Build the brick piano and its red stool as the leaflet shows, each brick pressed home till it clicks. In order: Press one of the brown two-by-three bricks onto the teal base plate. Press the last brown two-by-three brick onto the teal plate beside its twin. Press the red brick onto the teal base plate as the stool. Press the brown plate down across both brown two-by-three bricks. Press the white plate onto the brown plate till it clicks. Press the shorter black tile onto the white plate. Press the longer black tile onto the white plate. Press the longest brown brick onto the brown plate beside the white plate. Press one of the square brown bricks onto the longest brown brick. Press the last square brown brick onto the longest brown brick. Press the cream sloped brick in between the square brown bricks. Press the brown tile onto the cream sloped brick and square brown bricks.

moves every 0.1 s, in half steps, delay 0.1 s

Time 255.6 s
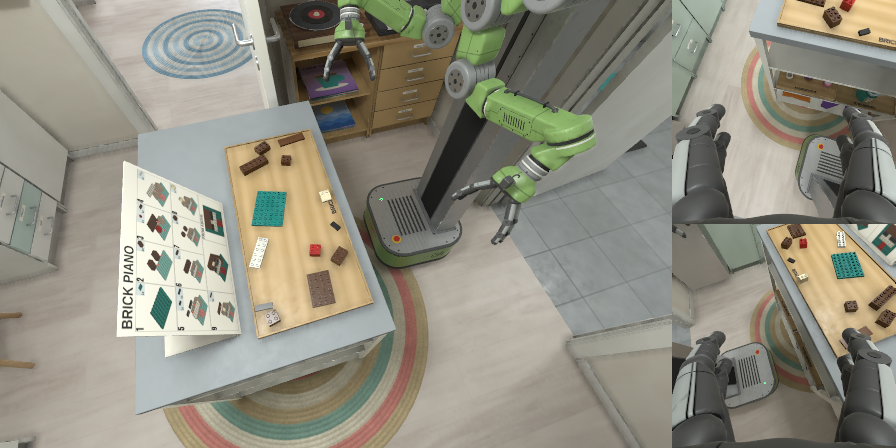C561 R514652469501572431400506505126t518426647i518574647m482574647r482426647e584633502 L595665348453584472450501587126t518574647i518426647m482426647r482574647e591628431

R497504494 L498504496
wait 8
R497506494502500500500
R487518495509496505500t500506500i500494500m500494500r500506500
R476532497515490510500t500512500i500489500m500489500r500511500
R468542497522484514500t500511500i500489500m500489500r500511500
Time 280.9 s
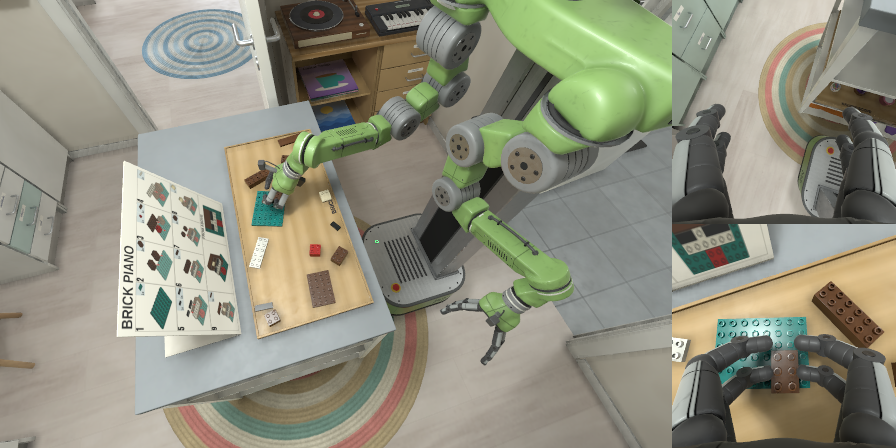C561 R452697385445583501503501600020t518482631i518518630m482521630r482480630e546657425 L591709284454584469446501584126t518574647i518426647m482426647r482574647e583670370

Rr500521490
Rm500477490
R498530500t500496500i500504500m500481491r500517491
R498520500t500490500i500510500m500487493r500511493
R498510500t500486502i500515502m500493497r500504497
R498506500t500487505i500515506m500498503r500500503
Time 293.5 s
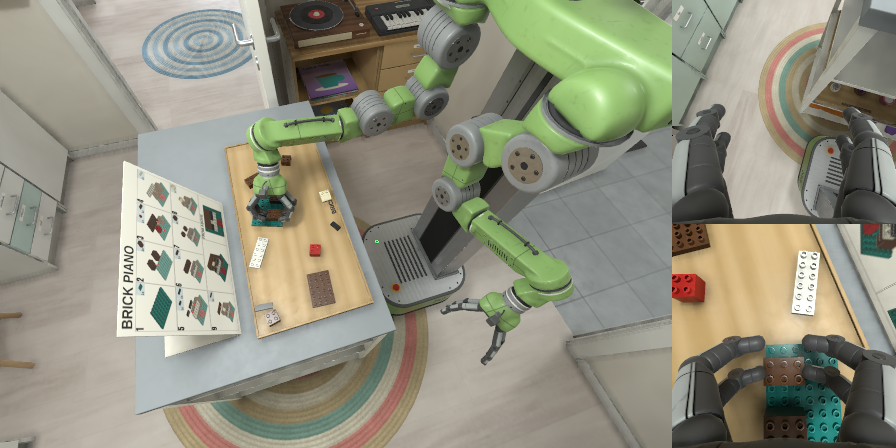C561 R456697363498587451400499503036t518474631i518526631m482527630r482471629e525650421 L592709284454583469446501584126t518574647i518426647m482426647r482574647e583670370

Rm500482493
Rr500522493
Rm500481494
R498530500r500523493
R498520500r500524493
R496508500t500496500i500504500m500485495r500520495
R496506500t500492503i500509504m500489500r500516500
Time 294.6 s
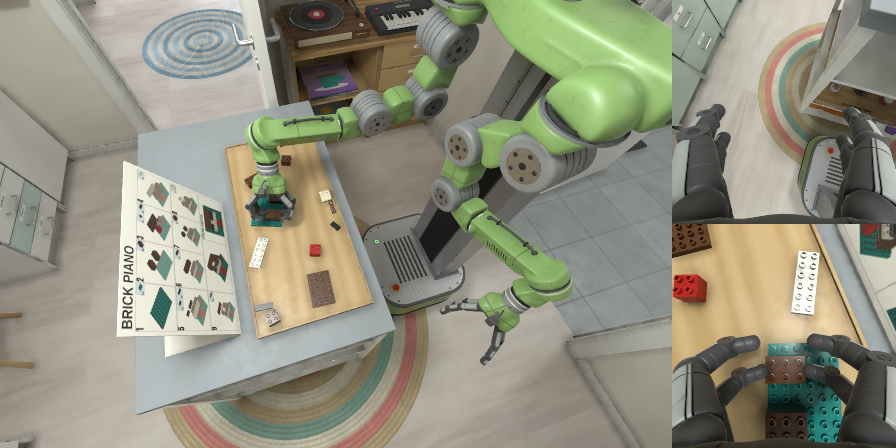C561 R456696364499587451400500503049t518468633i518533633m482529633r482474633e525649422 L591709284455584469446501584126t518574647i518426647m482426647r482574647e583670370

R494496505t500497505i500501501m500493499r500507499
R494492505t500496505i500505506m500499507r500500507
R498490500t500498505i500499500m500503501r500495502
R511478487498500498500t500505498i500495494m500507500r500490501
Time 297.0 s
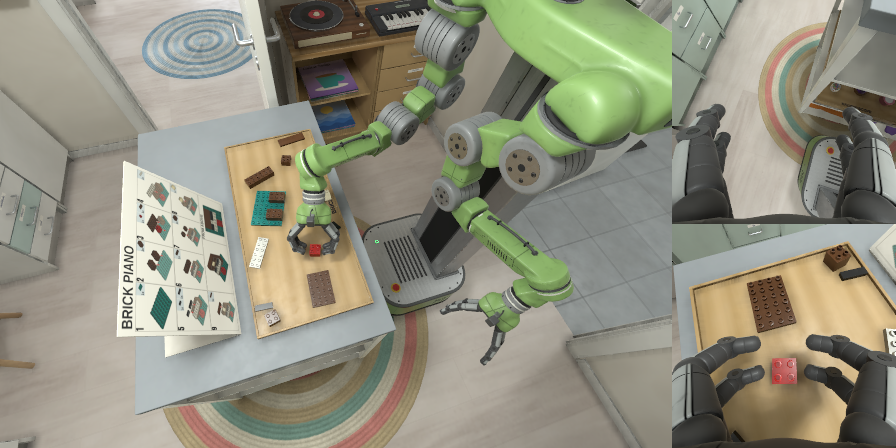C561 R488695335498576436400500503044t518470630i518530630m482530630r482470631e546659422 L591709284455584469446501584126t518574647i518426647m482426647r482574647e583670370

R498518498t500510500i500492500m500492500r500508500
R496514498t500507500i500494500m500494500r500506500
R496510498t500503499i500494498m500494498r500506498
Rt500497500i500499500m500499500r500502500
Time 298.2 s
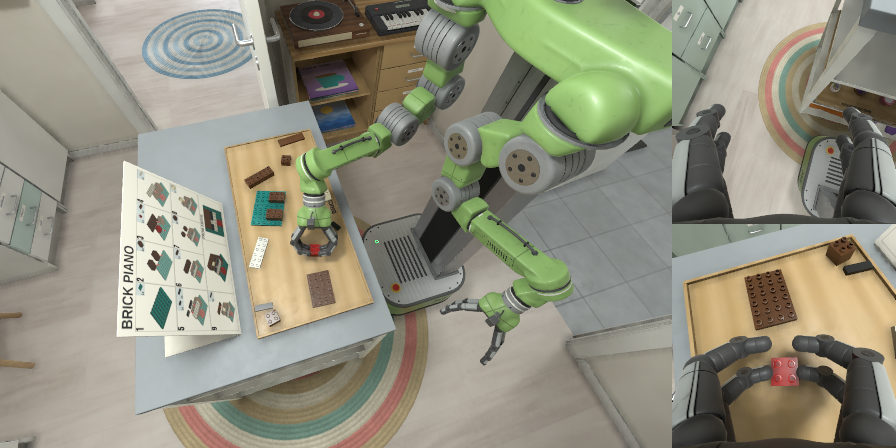C561 R488697335498576435400500503018t518481629i518515628m482521630r482480631e546659422 L591709284455584469446501584126t518574647i518426647m482426647r482574647e583670370

R496482498
R498478498t500502499i500497499m500490495r500510495
R498480498t500502500i500497499m500489495r500511495
R496486498t500502500i500497499m500488495r500512495
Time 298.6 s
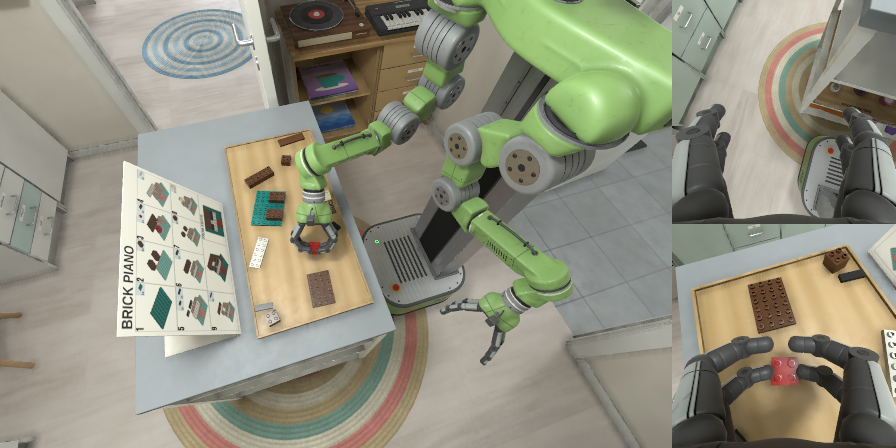C561 R488692335498576435400500503012t518483628i518511627m482521631r482480631e546658422 L591709284455584469446501584126t518574647i518426647m482426647r482574647e583670370

R496496498t500498502i500507503m500497499r500503499
Rt500498502m500496499
Rt500498502i500507503
Rm500495499r500504499
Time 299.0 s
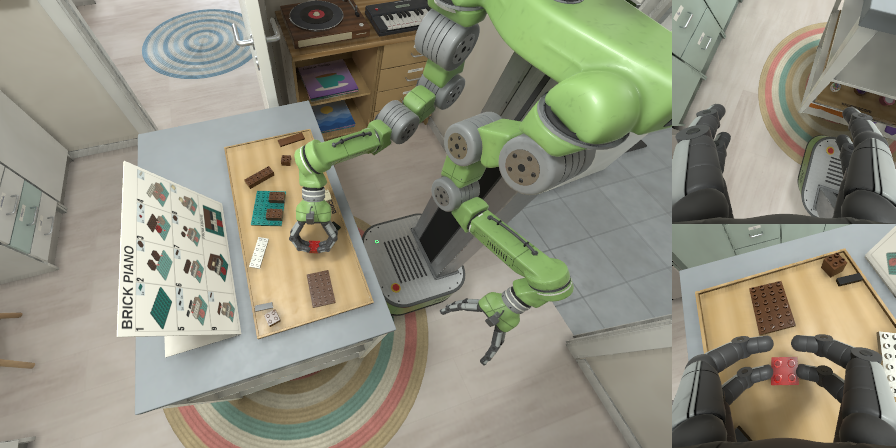C561 R488691335498576435400500503019t518482630i518517630m482521631r482480631e546657421 L591709284455584469446501584126t518574647i518426647m482426647r482574647e583670370

R494502501
R483494510m500494498r500505498
R468488521
R444490540502500500500m500494498r500506497
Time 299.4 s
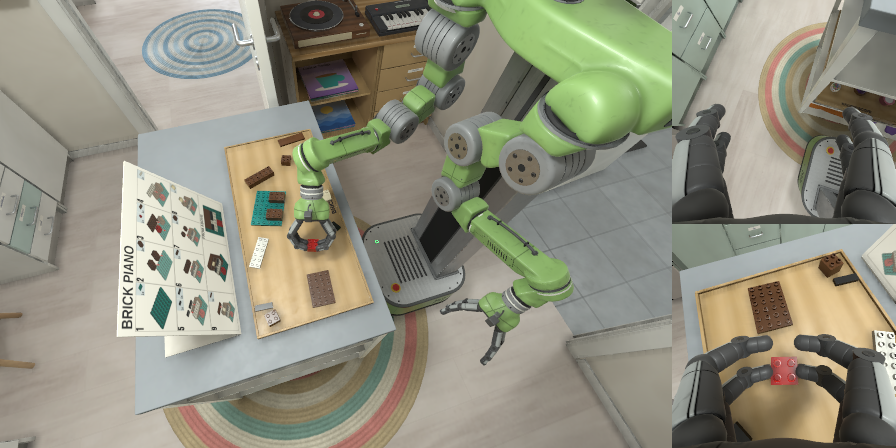C561 R485689338498576435400500503020t518482631i518518630m482520632r482479632e544656422 L591709284454584469446501584126t518574647i518426647m482426647r482574647e583670370

R425494556
R418498563m500493497r500507497
R416498565
R414500565502502500500m500492496r500508496
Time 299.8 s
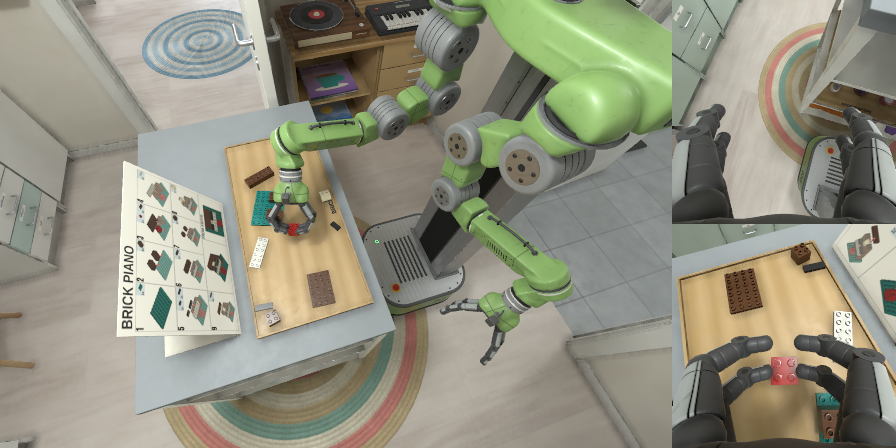C561 R469687351499577436400500503020t518482631i518518630m482520632r482480632e535653423 L591709284454584469446501584126t518574647i518426647m482426647r482574647e583670370

R414500565
R416500563502500500500m500491496
R418502561r500509496
R427506554m500490495
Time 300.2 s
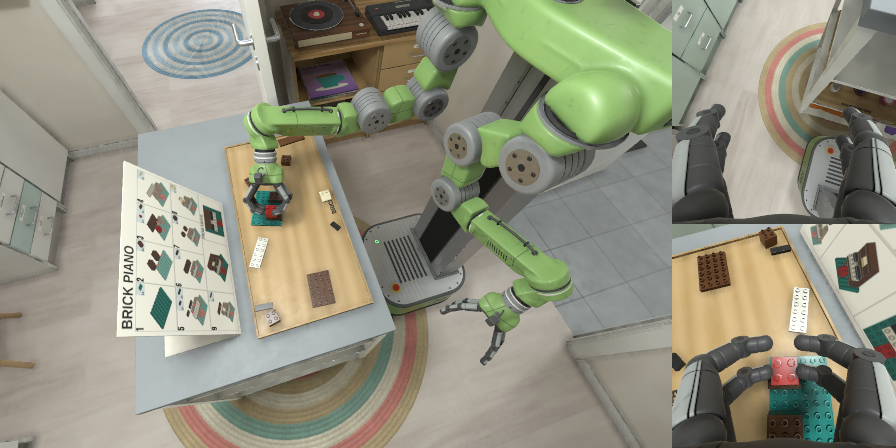C561 R451686365499577436400501503020t518482631i518518630m482520632r482480631e522648425 L591709284454584469446501584126t518574647i518426647m482426647r482574647e583670370

R442508542502502502500r500510496
R460514526r500510495
R475518515m500489494r500511495
R486514505502500500500
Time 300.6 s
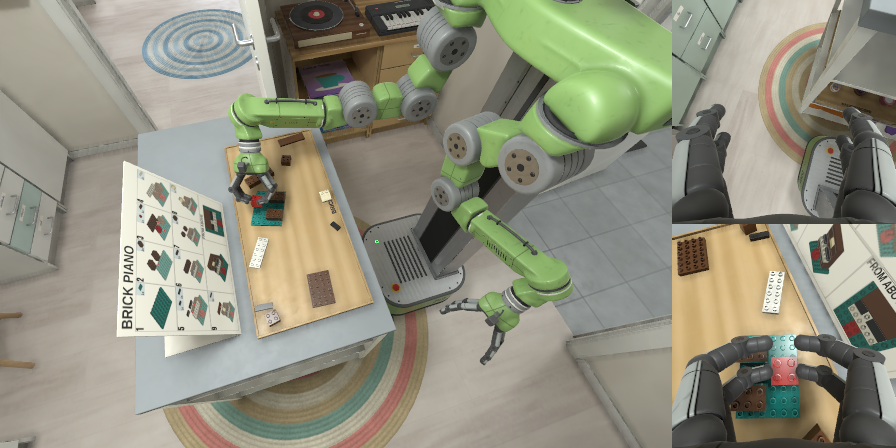C561 R443688373498578437400500503020t518482631i518518630m482520632r482480631e515647427 L591709284455584469446501584126t518574647i518426647m482426647r482574647e583670370

hold
Rm500488494r500512494
hold
R496506498m500487493r500513494
R494514499498502500500
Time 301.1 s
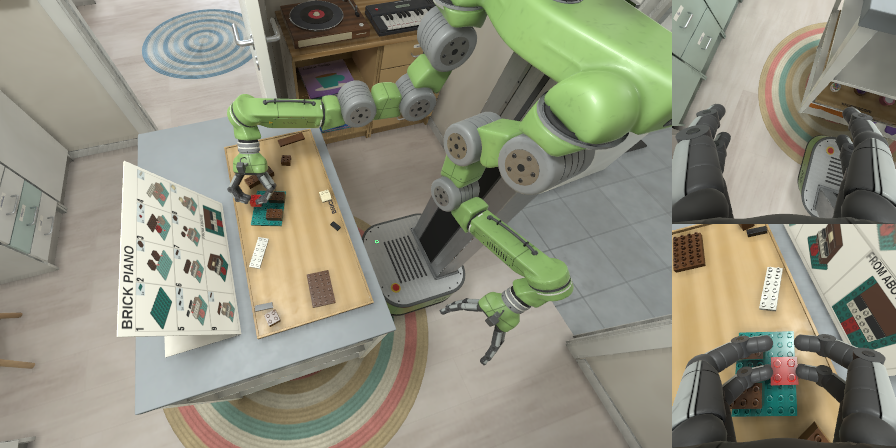C561 R442688373498578438400500503020t518482631i518518630m482520632r482479631e515646427 L591709284455584469446501584126t518574647i518426647m482426647r482574647e583670370

R494522501496502500500r500514493
R494522501
R494518499m500486492
R496518496r500515492
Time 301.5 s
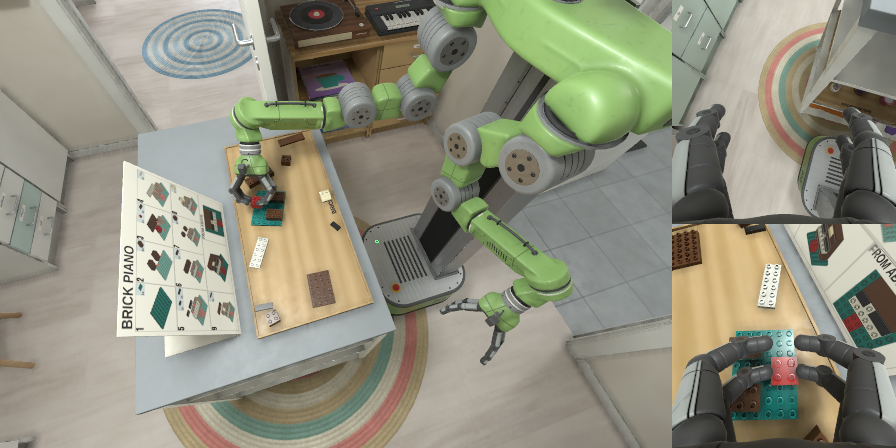C561 R442691373498577436400500504020t518482631i518518630m482520632r482479631e515648427 L591709284455584469446501584126t518574647i518426647m482426647r482574647e583670370

R496518498m500485492
R496514498r500516492
R496510498m500485491
R496510498m500484491r500516491
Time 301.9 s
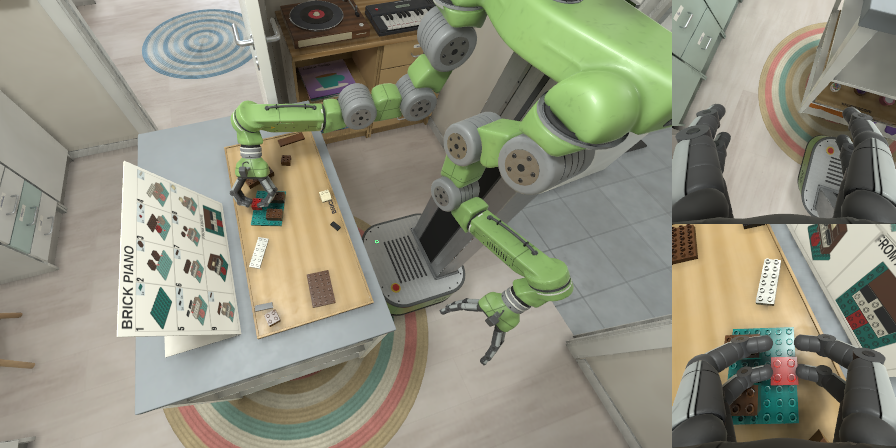C561 R442694373498577436400500504020t518482631i518518630m482520631r482479631e516649427 L591709284455584469446501584126t518574647i518426647m482426647r482574647e583670370

R494510499r500517491
R494512499
R496514498m500483490
R496516498r500518490
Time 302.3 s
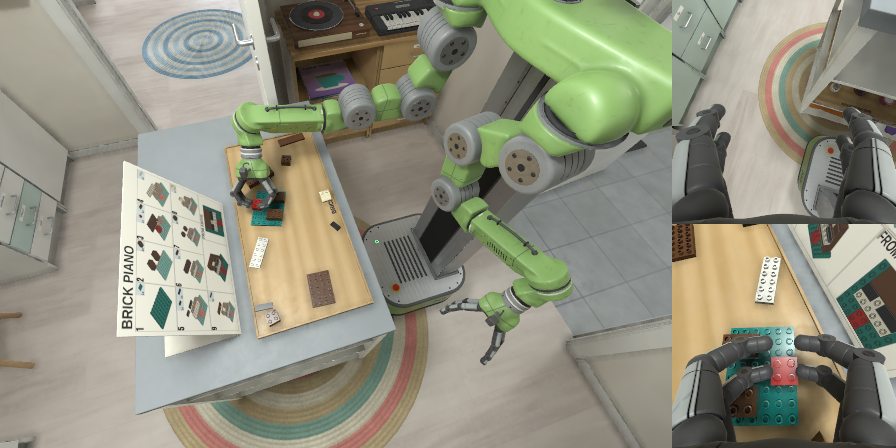C561 R442695373497577436400500504020t518482631i518518630m482520631r482479631e516650427 L591709284455584469446501584126t518574647i518426647m482426647r482574647e583670370

R496520498
R496524498m500482490r500519490
R496528498
R496522498r500519490
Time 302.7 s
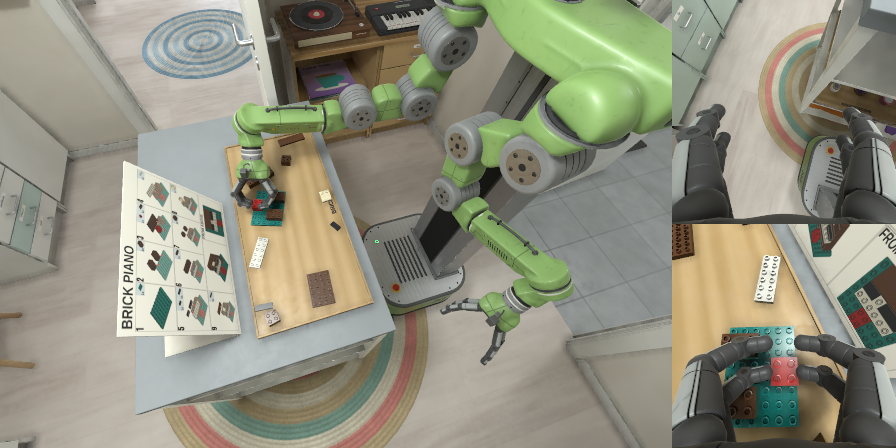C561 R442696373497577436400500504020t518482631i518518630m482520631r482479631e515650427 L591709284454584469446501584126t518574647i518426647m482426647r482574647e583670370

R496524498m500481490r500520490
Rr500521490
hold
Rm500480490
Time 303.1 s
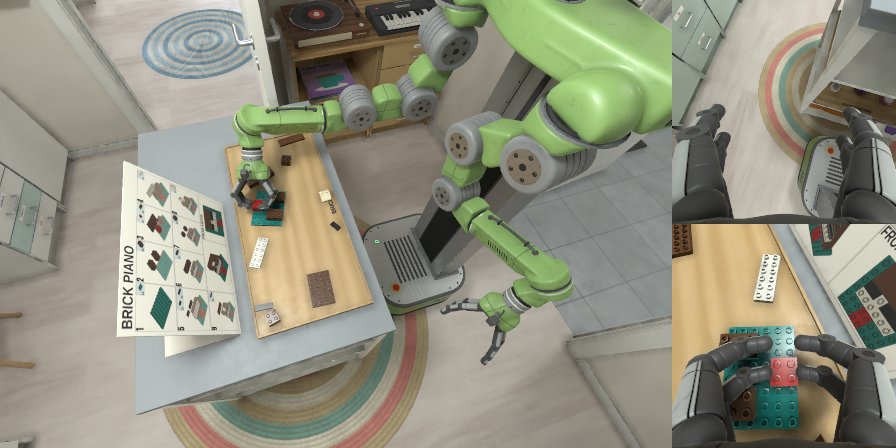C561 R442696373497577436400499504020t518482631i518518630m482520630r482479630e515650427 L591709284454584469446501584126t518574647i518426647m482426647r482574647e583670370

Rr500522490
R496522500t500496500i500504500m500483491r500519491
R496516500t500490500i500510500m500489492r500513492
R496512500t500486502i500515502m500496496r500506496
R496508500t500487505i500515506m500501503r500501503
R496506500m500503505r500498505
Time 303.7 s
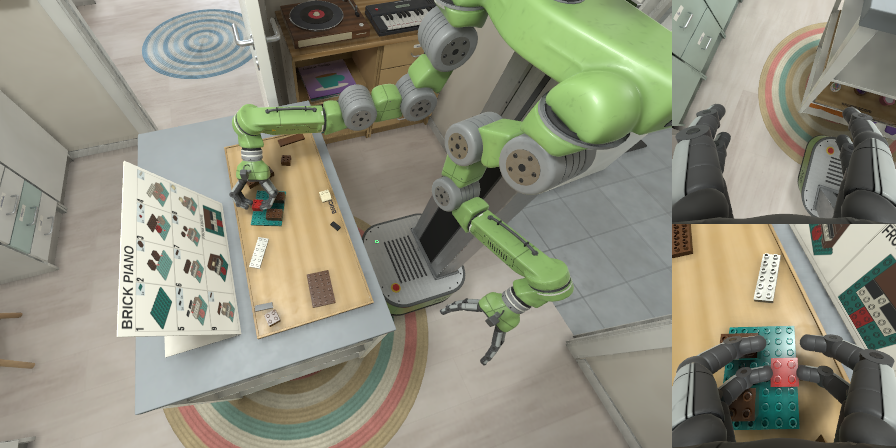C561 R442696373497577436400500504043t518470632i518529632m482521629r482479629e516650427 L591709284455584469446501584126t518574647i518426647m482426647r482574647e583670370

R496504500m500506507r500495507
Rm500509505r500492505
R496500496m500510503r500490503
R496494496m500509501r500490501
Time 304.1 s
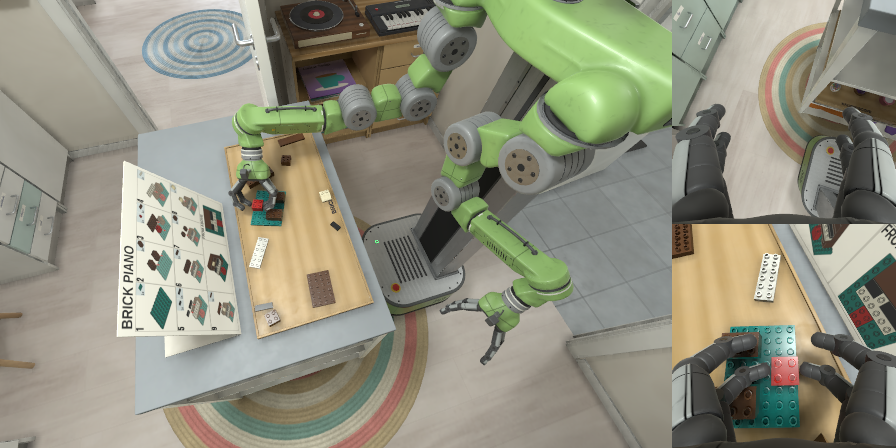C561 R442696373498577436400500504056t518464636i518536636m482528636r482473636e516650427 L591709284455584469446501584126t518574647i518426647m482426647r482574647e583670370

R496484498m500507500r500492500
R496472498t500499501i500501502m500505501r500494501
R503456488500498500500t500498503i500502503m500504503r500495503
R515448474500494500500r500497502e524490496 Le491496491
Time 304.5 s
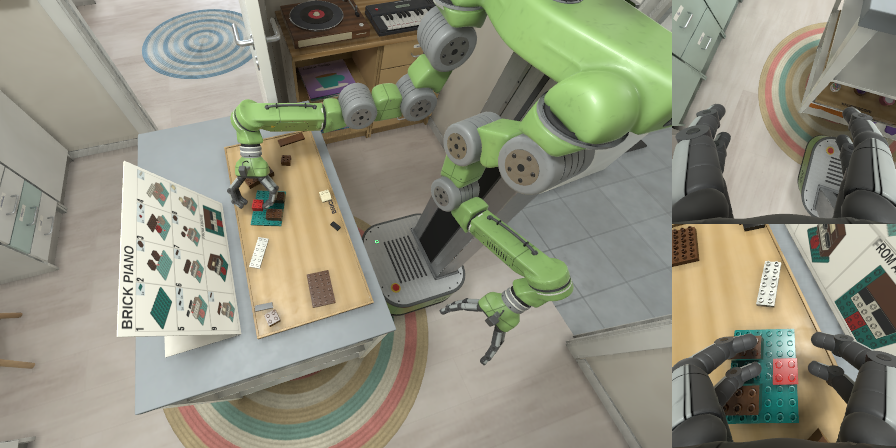C561 R442690373498577436400500504057t518464636i518537637m482537637r482464637e516647427 L591709284455584469446501584126t518574647i518426647m482426647r482574647e583670370

R535460450500492500500
R553480426500490500500
R560500415500490500500t500499500
R561510413500490498500
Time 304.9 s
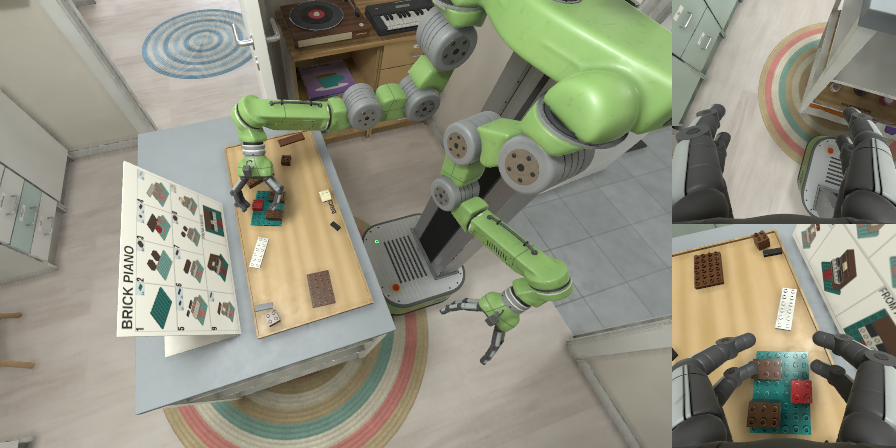C561 R452682360501577436400499498060t518463639i518538639m482539640r482462639e521647422 L591709284455584469446501584126t518574647i518426647m482426647r482574647e583669370

R562516415498490498500
R562518415498490500500
R562520417500492500500
R562518417500492498500
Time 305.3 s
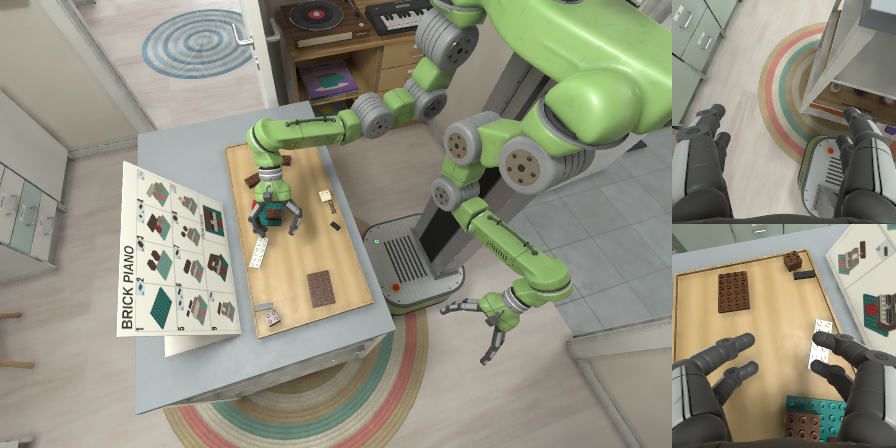C561 R467685342505577436400499491060t518462639i518538639m482539640r482462639e528650416 L591709284455584469446501584126t518574647i518426647m482426647r482574647e583669370

R562516415498490498500
R562516415498490500500
R560518417500492500500
R558520422500492498500
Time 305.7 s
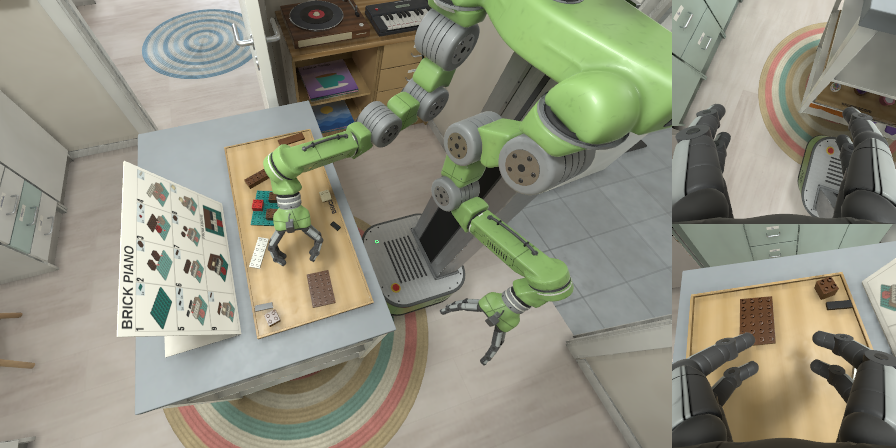C561 R482688323510577437401500484060t518462639i518538639m482539640r482462639e532651409 L591709284455584469446501584126t518574647i518426647m482426647r482574647e583669370

R551522432498492498500
R541522446498494500500
R525526465498496500500
R510526481
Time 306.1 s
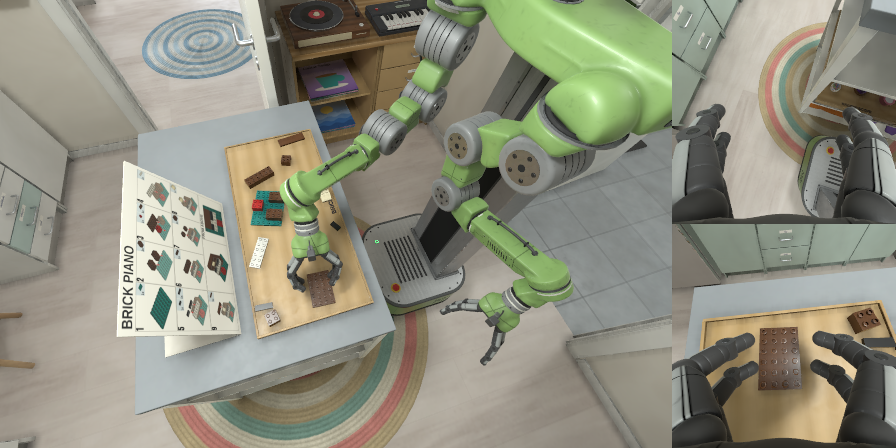C561 R493691310513577437402500479060t518462639i518538639m482539640r482462639e534651403 L591709284455584469446501584126t518574647i518426647m482426647r482574647e583669370

R501518492500498500500
hold
hold
R496506500
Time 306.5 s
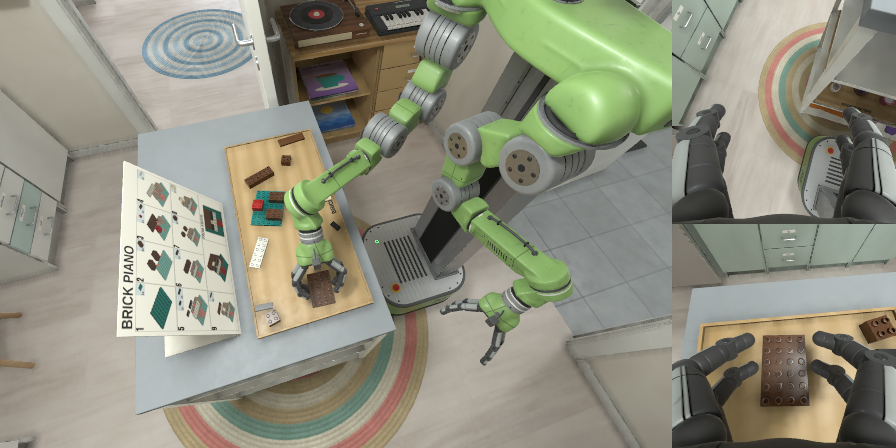C561 R494694308514577437403500478060t518462639i518538639m482539640r482462639e534652403 L591709284455584469446501584126t518574647i518426647m482426647r482574647e583669370

hold
R496504498
R496510498
R498520498
R498524498500502498500
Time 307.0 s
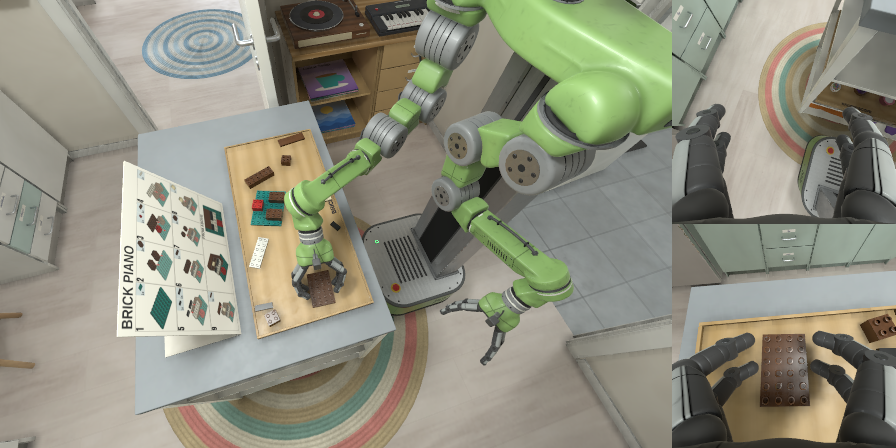C561 R494696308514577437402500478060t518462639i518538639m482539640r482462639e534652403 L591709284455584469446501584126t518574647i518426647m482426647r482574647e583669370

R496524498
R496522500t500504495i500495493m500495493r500505493
R496516498t500505493
R496510498i500496493m500496493r500505493
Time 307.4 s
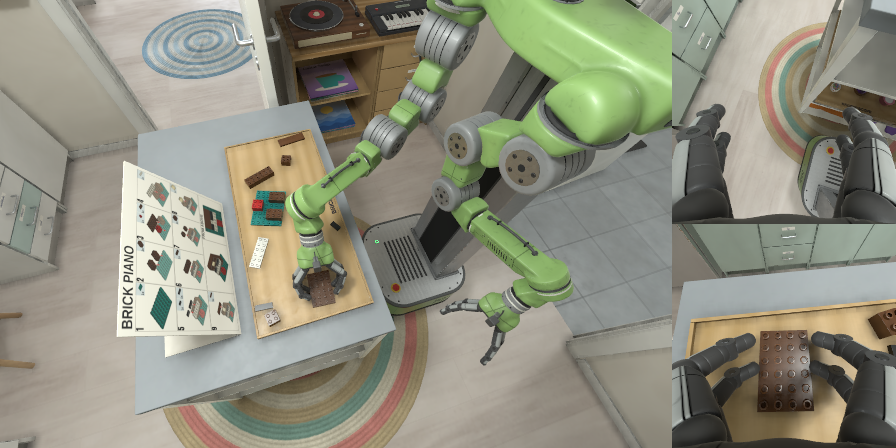C561 R494699308514576437402500479052t518466635i518534634m482535635r482465634e534654403 L591709284455584469446501584126t518574647i518426647m482426647r482574647e583669370

Ri500497496m500501501r500501500
Rt500501499i500498498r500500501
Rt500501499r500500502
Rt500502501i500499500m500498500r500502500
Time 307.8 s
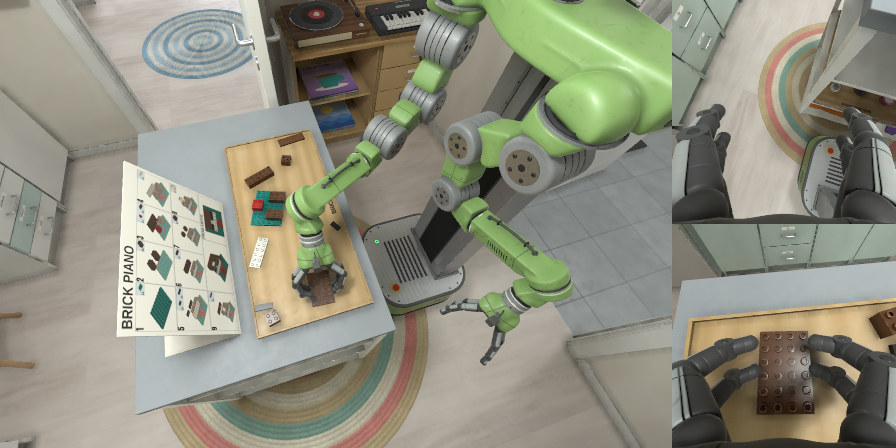C561 R494699308514577437402500479048t518467632i518531631m482536635r482465633e534654403 L591709284455584469446501584126t518574647i518426647m482426647r482574647e583669370

Rt500501503i500494498m500492497r500508497
Rr500508497
Rt500502500i500494498m500491496r500509496
R496502498t500503499i500496499m500490496r500510496
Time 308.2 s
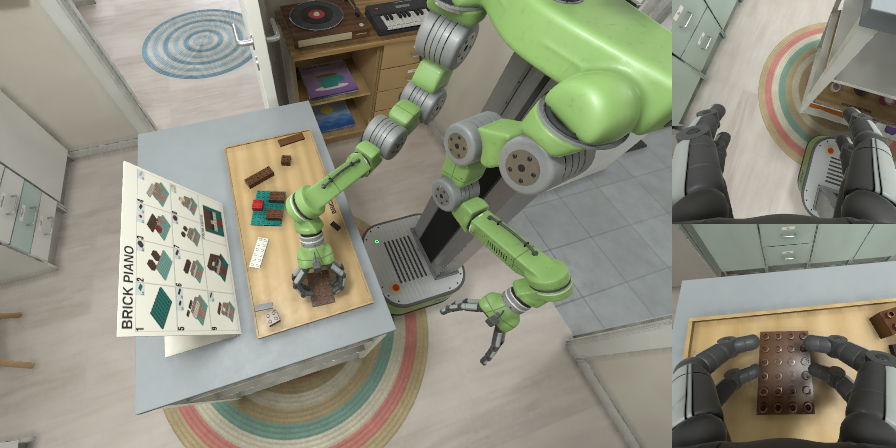C561 R494699308514577437402500479041t518469634i518526629m482535634r482466633e534654403 L591709284455584469446501584126t518574647i518426647m482426647r482574647e583669370

R496496498t500503499i500496500m500489496r500511496
R496486498t500502499i500496499m500488495r500512495
R496478498t500502499m500487495r500513495
R496478498t500498498i500509503m500495497r500504498
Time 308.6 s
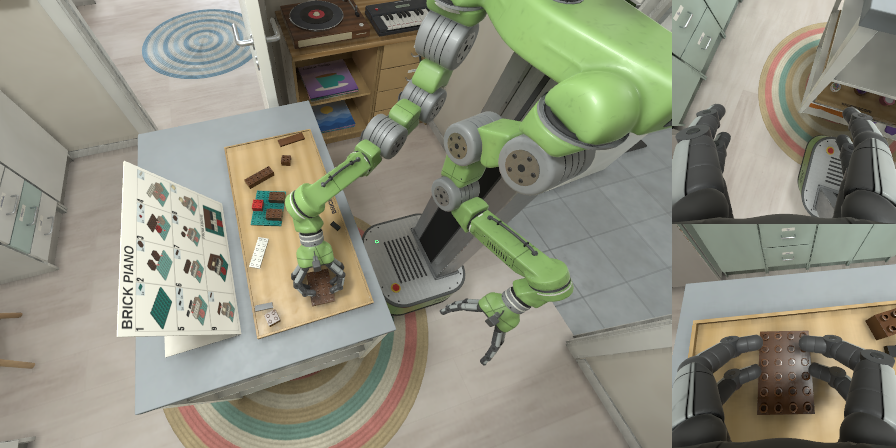C561 R494696308514576437402500479033t518472632i518521628m482535633r482466632e534653403 L591709284455584469446501584126t518574647i518426647m482426647r482574647e583669370

R496484498t500497498m500494496r500504497
R496492498i500508502m500493496r500505497
R496498498r500506497
Rm500492497r500508498
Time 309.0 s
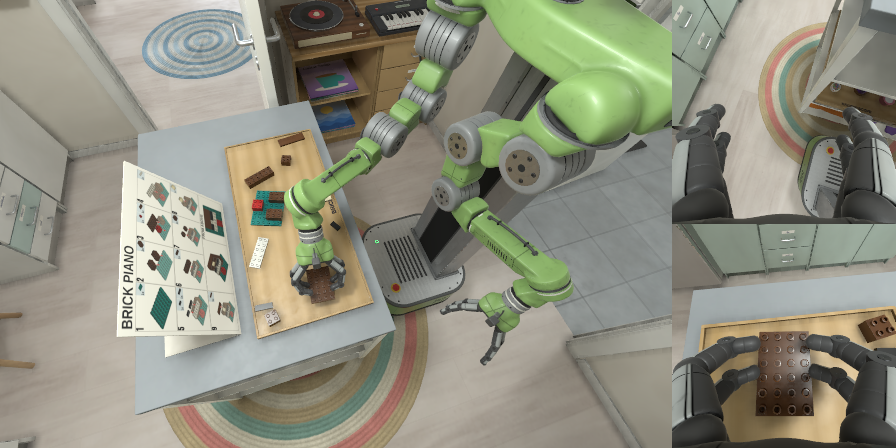C561 R494693308514577437402500479045t518469630i518531631m482535631r482465631e534651403 L591709284455584469446501584126t518574647i518426647m482426647r482574647e583669370

Rr500509497
Rm500491497
R493500507m500490497r500510497
R486492520m500489497r500511497
R472490537500504500500r500512497
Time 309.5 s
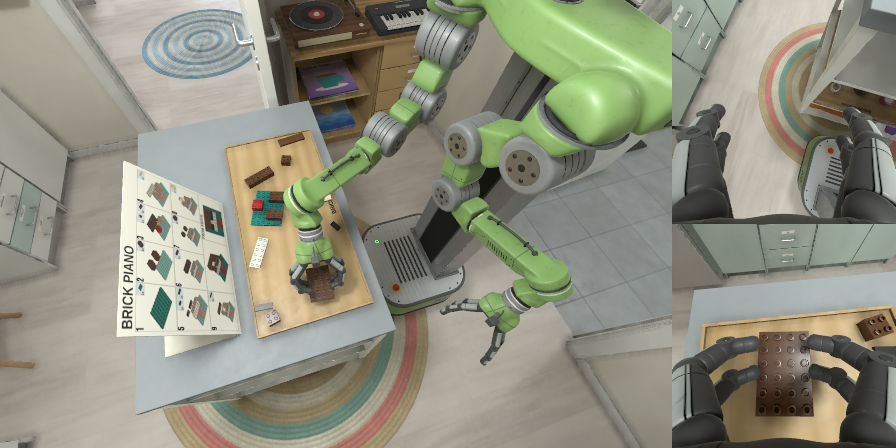C561 R493692310514576437402500479046t518469630i518531631m482535631r482465631e534651404 L591709284455584469446501584126t518574647i518426647m482426647r482574647e583669370

R458492559502508500500m500488496r500513496
R450496576502508500500m500487496
R446498580502508500500r500514496
R444502580502508500500m500486496r500515496
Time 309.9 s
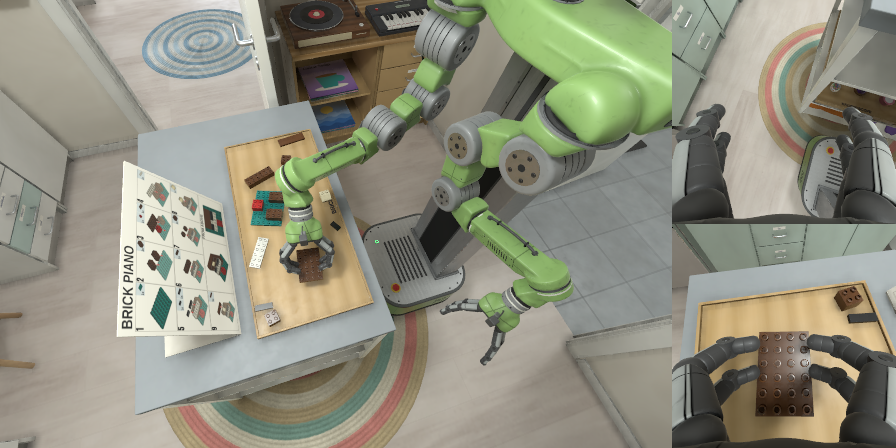C561 R485690323510577437401500484046t518469630i518531631m482535631r482465631e534652410 L591709284454584469446501584126t518574647i518426647m482426647r482574647e583669370

R444502580502508500500m500485496r500516495
R444502580504510500500r500517495
R446502582504510500500m500484495
R446502582502508500500m500483494r500518494
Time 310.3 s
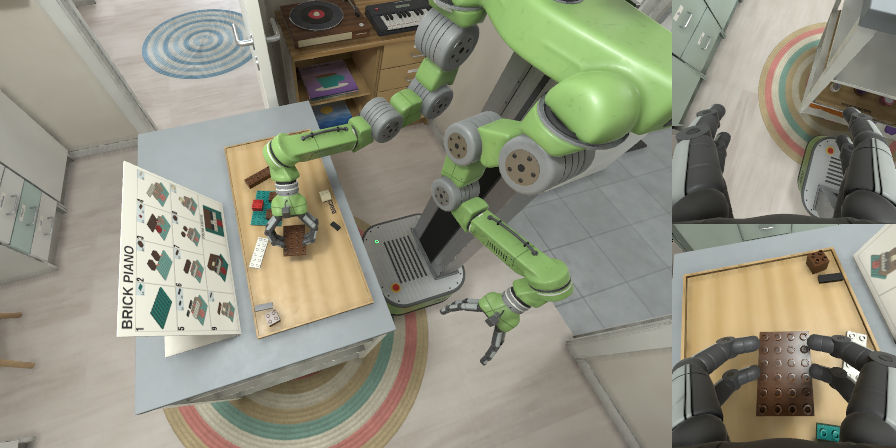C561 R472689344505578438400500492046t518469630i518531631m482535631r482465631e532651419 L591709284454584469446501584126t518574647i518426647m482426647r482574647e583669370

R444502580502508500500m500482494
R444504578504510500500m500481494r500519494
R448504576504508500500m500480493
R453506569502508500500r500520493
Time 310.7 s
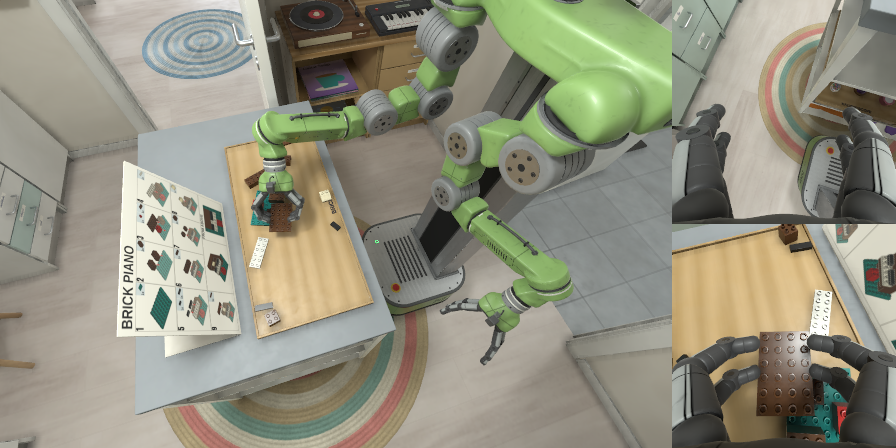C561 R461689362502579439400501498046t518469630i518531631m482535631r482465631e528650425 L591709284454584469446501584126t518574647i518426647m482426647r482574647e583669370

R458508559502508500500m500479492
R470512541m500478492r500521492
R480518524502502500500r500522492
R487516509m500477491r500522491
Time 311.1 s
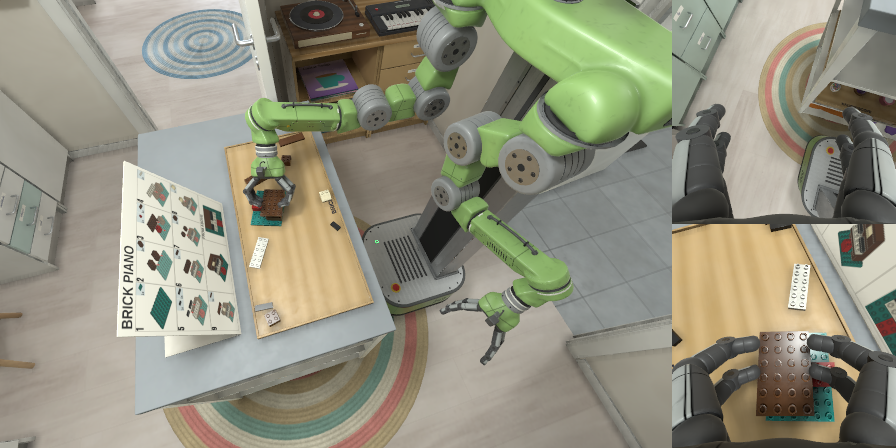C561 R454691372500579439400501502046t518469630i518531631m482535631r482465632e526650428 L591709284455584469446501584126t518574647i518426647m482426647r482574647e583669370

R492510503m500476491r500523491
hold
Rm500475490r500524490
Rr500525490
Rm500474489r500525489
R496506498500502500500m500473489r500526489
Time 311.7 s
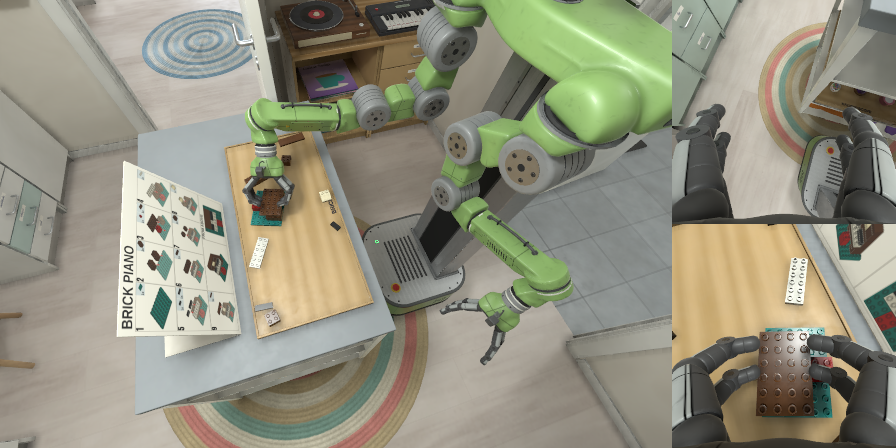C561 R454691373499580439400501502046t518469630i518531631m482535631r482465631e526650428 L591709284455584469446501584126t518574647i518426647m482426647r482574647e583669370

R496508498
R496510498m500472488r500527488
R496510498
R494510499m500471487r500528487
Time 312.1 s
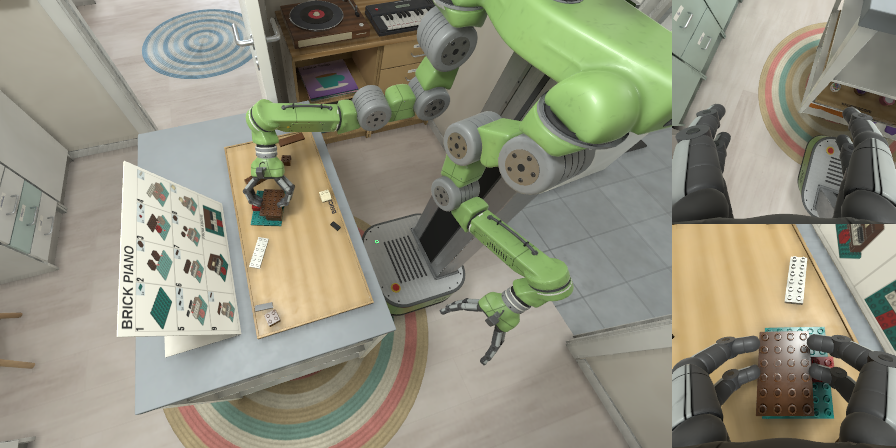C561 R454692373499580439400501503046t518469630i518531631m482535631r482465631e526651428 L591709284455584469446501584126t518574647i518426647m482426647r482574647e583669370

R494510499r500529487
R496510498m500470486r500529486
R496512498m500469486r500530486
R496514498r500530485
Rm500468485r500531485
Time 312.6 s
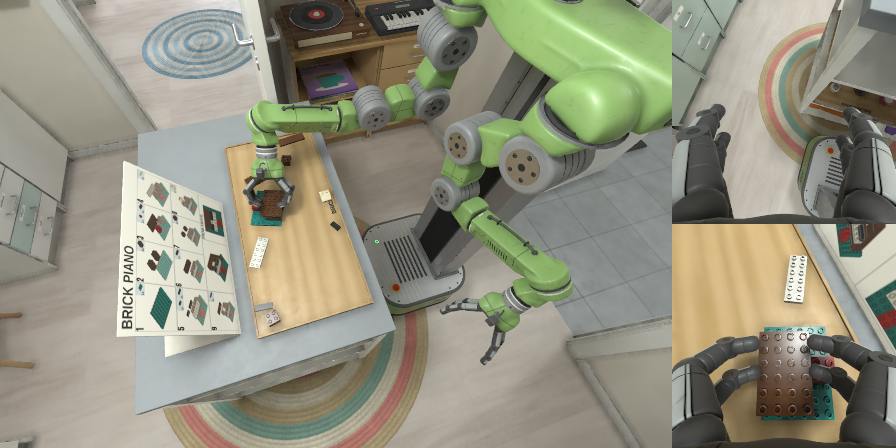C561 R454693373498579439400500503046t518469630i518531631m482535631r482465631e526651428 L591709284454584469446501584126t518574647i518426647m482426647r482574647e583669370

hold
Rm500468484r500532484
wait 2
R496510500t500495506i500507508m500470496r500530496
R496506500t500491513i500513516m500473509r500527509
R496502504t500486514i500517514m500482514r500519514
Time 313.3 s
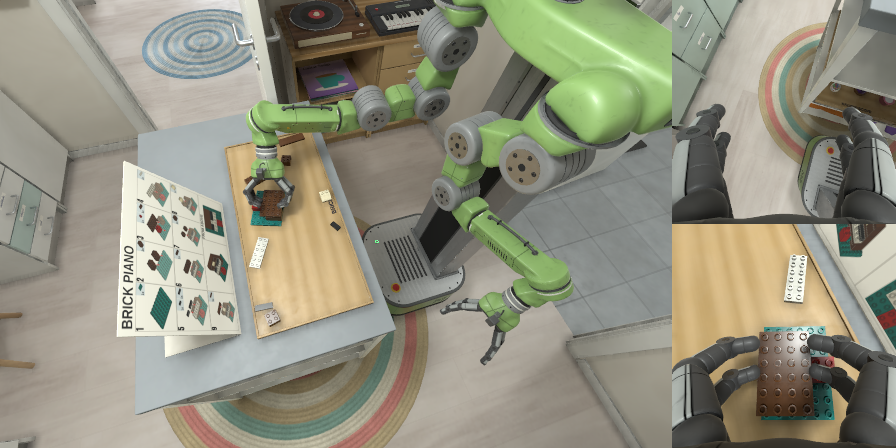C561 R454692373498580440400500503053t518466634i518535635m482534634r482465634e526650428 L591709284454584469446501584126t518574647i518426647m482426647r482574647e583669370

R499504506t500487510m500487511r500514511
R498508504t500492504i500506502m500492506r500509506
R496508502m500495503r500504503
R496504502m500499500r500499501
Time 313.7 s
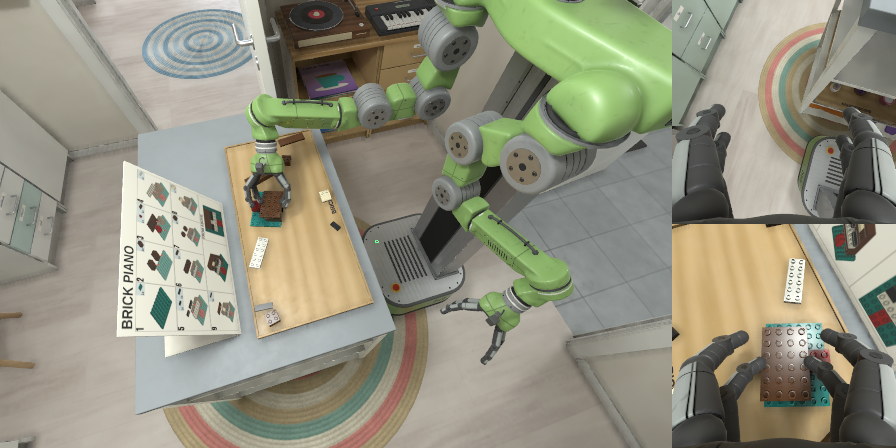C561 R454689375498580440400500503082t518452647i518550646m482532650r482469650e526649429 L591709284454584469446501584126t518574647i518426647m482426647r482574647e583669370

R498500502t500498499m500504499r500495500
R506498501t500498500m500508499r500492499
R518496500t500499500m500512498r500488498
R540494498m500514497r500486497
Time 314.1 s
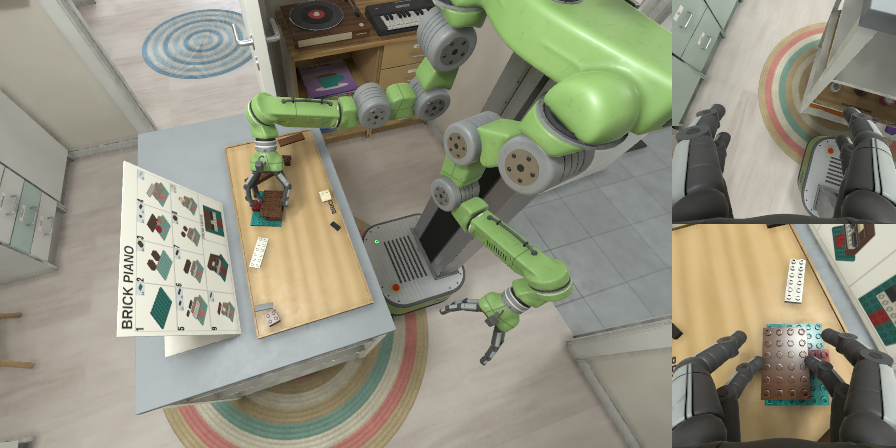C561 R455688375499580440400501503084t518450646i518550647m482536650r482464650e528649429 L591709284455584469446501584126t518574647i518426647m482426647r482574647e583669370

R558496496m500511497r500489497
R556500494m500508498r500493498
R540506496
R518508498
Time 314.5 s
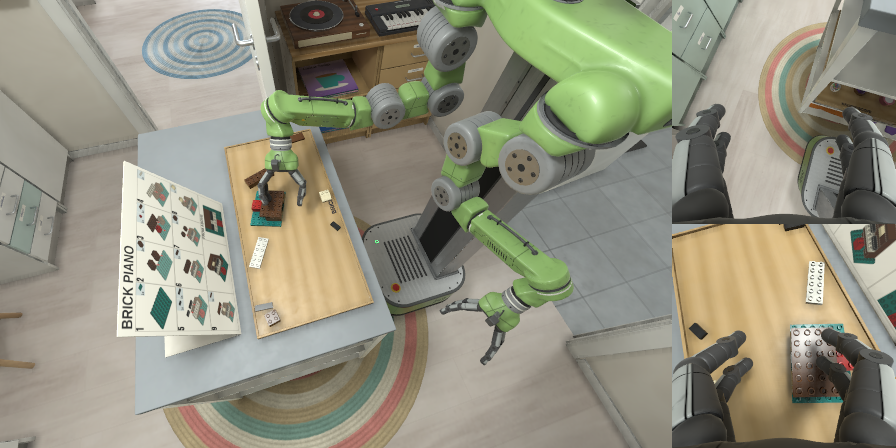C561 R467687375498580439400500503084t518450646i518550647m482549647r482451647e539651431 L591709284454584469446501584126t518574647i518426647m482426647r482574647e583669370

Rr500499500
hold
R496504498500500500500
hold
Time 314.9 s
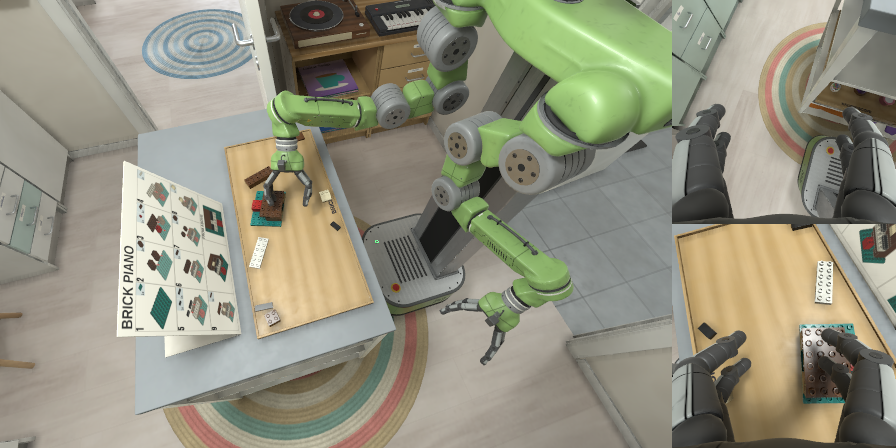C561 R469687375498580439400500503084t518450646i518550647m482550646r482450647e540651431 L591709284455584469446501584126t518574647i518426647m482426647r482574647e583669370

hold
R496510496
R496516496
R496520496e521518506 Le491496489
